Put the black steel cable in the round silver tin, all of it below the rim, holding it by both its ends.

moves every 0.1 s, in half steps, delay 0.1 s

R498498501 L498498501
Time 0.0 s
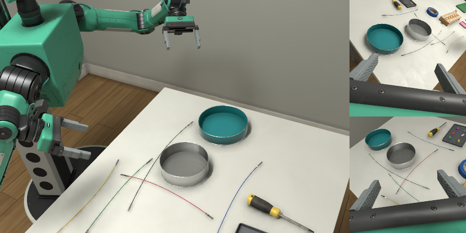C540 R424677439581556518525496403110e329724424 L492680567510550414403484479110e443704680

R498494501 L498494501
R498482501e500482500 L498482501e500484500
R498466501e498466501 L498466501e500466500
R497450502e502452499 L497450502e502454499
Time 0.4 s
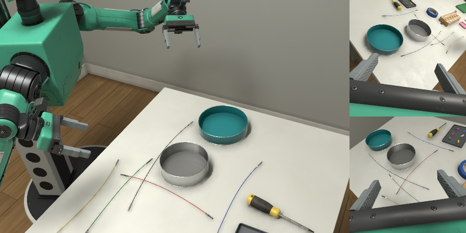C540 R425675439581556518525496403110e329722424 L493678567510550414403484479110e444703679

R497442502e506446491 L497442502e505452497
R498444501e506448491 L498444501e505452497
R498454501e500454497 L498454501e502456499
R498456501e500458500 L498458501e500458500
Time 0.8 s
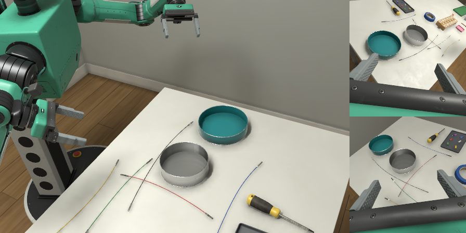C540 R424664439581556518525496403110e330712423 L492667567510550414403484479110e444693679

R497454502e500456500 L498456501e500456500
R498454501e500454500 L498454501e500456500
R498460501e497458502 L497458502e497460500
R498470501e494466509 L497470502e496466501
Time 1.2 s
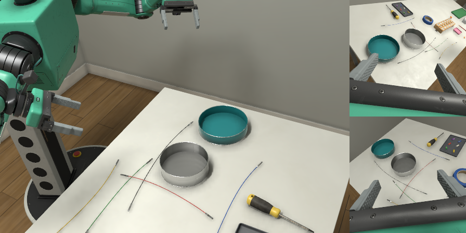C540 R424655439581556518525496403110e330703423 L492658567510550414403484479110e444683679

R497484502e496484508 L498486501e496482501
hold
hold
L498496501
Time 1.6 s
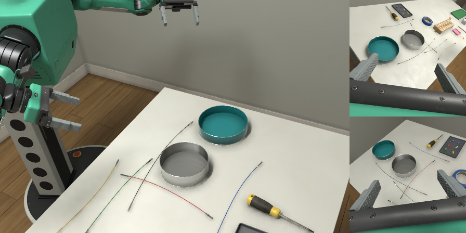C540 R424652439581556518525496403110e329699425 L492656567510550414403484479110e443679680

hold
R500502500498498501486 L498500497502502499484
R512526496495482506500 L498524472507514495500
R526554492491464511486 L499550442514526492476
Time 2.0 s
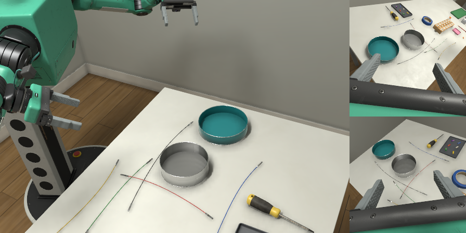C540 R425653439580557519526496404096e329699424 L492656566510551414403485480094e444679679

R532574487489456512500 L499570425520532491500
R532580487489456512488 L499576425522534489486
R528584488489458512500 L496578432519532489500
R526586489488458514489 L497582436518532490487
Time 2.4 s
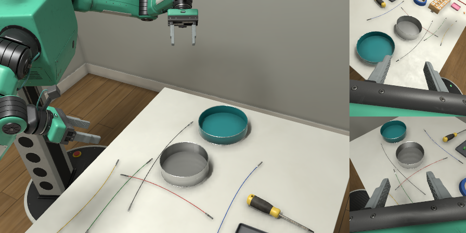C540 R432669437565565538555493417071e329698423 L493671551494562422400493502064e451681667

R526588489489460512500 L498586438518530490500
R526590489489462512489 L499588440518528490487
R524592488488466511500 L500588444518526490500
R521592488490466510496 L499588447516526491496
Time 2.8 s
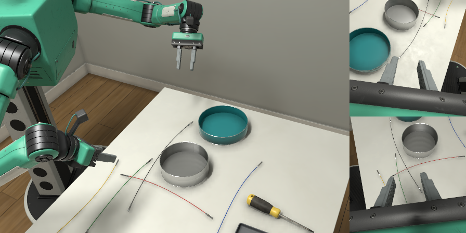C540 R438688434546574549577494437049e331693419 L492689538483572433403498523038e457683652

R521592488490466510500 L499590450516526491500
R521592488490468510500 L500590451514524492500
R518588490491472509500 L501586456514522492500
R516582491493474507500 L498580460513518494500
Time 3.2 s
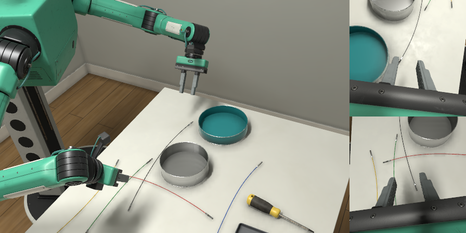C540 R442708431528580553591497458045e337688414 L493709527476580445409500540034e460684638

R514570492493478507500 L499568467510516493500
R511558492493482505500 L499558474508514494500
R505534497495490503500 L500534486505508497500
hold
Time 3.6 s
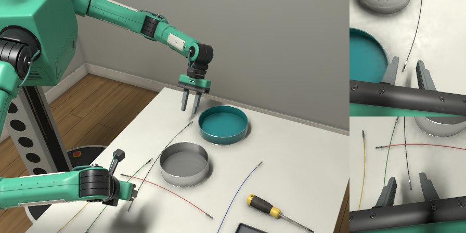C540 R445723429516583553596500472045e344685411 L493723520473585454414500551034e461685627

hold
hold
hold
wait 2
R498496504 L497496502
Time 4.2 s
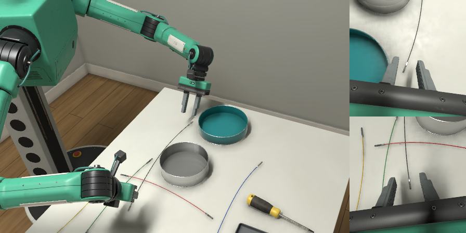C540 R445723429515584553596500472045e344685411 L493723520473585454414500551034e460685625

hold
R497496502
hold
hold
R498522504500500500476 L500522503500502500487
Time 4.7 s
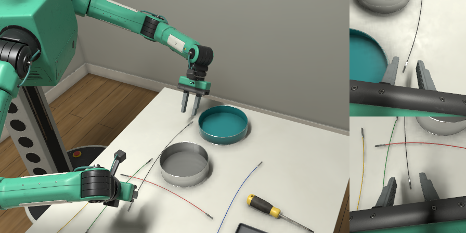C540 R445723429515584553596500472045e344685411 L493723520473585454414500551034e461685626

R496546505500502500500 L499548506500504500500
R495552503 L499556506
R497542502499502498500 L498544504
R498528501 L500528503
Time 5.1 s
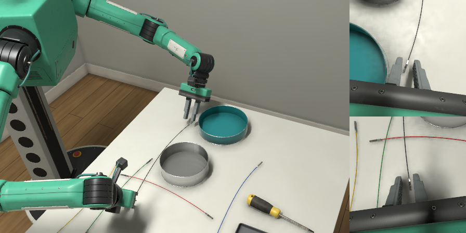C540 R445732429515583553596500471021e344688412 L493732520472585455415500552021e459688625

R498520501 L498520501
R498516501 L498518501
R498514501 L497516502
R498508501 L498512504
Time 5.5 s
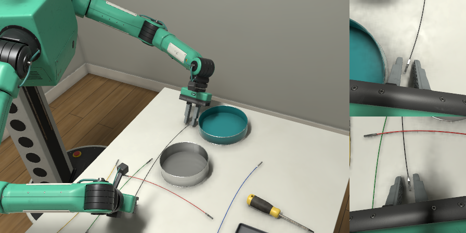C540 R444737430516583553596500471021e343690413 L493736520472585454415500552021e458690624

hold
hold
R500500500500500500493 L500504503503500500493
R498498501500500500479 L500498503503500500479
